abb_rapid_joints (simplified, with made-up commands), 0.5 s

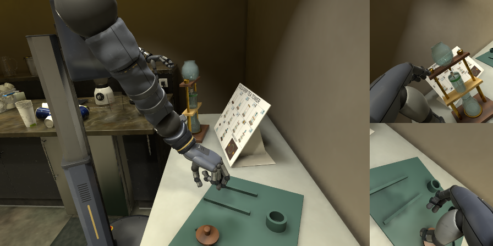R joints 58 98 -122 115 -11 -39 124, 274 -522 976, 0 -1 -100, 84 -55 0, 40, tips 15 19 125, 23 74 126, 7 74 126, -10 40 66, -21 39 60. L joints -18 48 19 120 108 -59 -48, 405 256 1191, 20 -52 -83, -53 65 -54, 96, tips 15 12 123, 21 -106 124, 4 -106 125, -13 -107 122, -28 -104 102. Torso joints 930. Camera 27 -992 1383, 34 86 -37, 92 -39 -7
T_ROB_R: MoveAbsJ [58.0,97.6,-122.0,115.1,-11.0,-38.8,124.1], v10, fine, tool0;
T_ROB_R: g_MoveTo 39.8;
T_ROB_R: Set_thumb [14.9,19.3,124.6];
T_ROB_R: Set_index [23.4,74.1,125.5];
T_ROB_R: Set_middle [6.7,74.0,125.6];
T_ROB_R: Set_ring [-9.6,39.9,66.4];
T_ROB_R: Set_little [-20.8,39.2,59.8];
T_ROB_L: MoveAbsJ [-17.5,48.0,19.2,119.8,108.0,-59.3,-47.8], v10, fine, tool0;
T_ROB_L: g_MoveTo 96.0;
T_ROB_L: Set_thumb [15.1,12.0,123.1];
T_ROB_L: Set_index [21.1,-105.7,124.2];
T_ROB_L: Set_middle [4.0,-106.2,125.3];
T_ROB_L: Set_ring [-12.5,-106.9,121.5];
T_ROB_L: Set_little [-28.1,-104.4,102.2];
Set_torso [929.7];

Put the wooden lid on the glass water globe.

T_ROB_R: MoveAbsJ [57.7,94.4,-133.0,100.0,-31.7,-32.4,151.8], v200, fine, tool0;
T_ROB_R: g_MoveTo 39.9;
T_ROB_R: Set_thumb [14.9,19.6,124.8];
T_ROB_R: Set_index [23.4,74.3,125.6];
T_ROB_R: Set_middle [6.7,74.2,125.6];
T_ROB_R: Set_ring [-9.6,40.0,66.7];
T_ROB_R: Set_little [-20.6,39.2,59.8];
T_ROB_L: MoveAbsJ [-17.4,48.0,19.1,119.7,108.0,-59.4,-47.9], v10, fine, tool0;
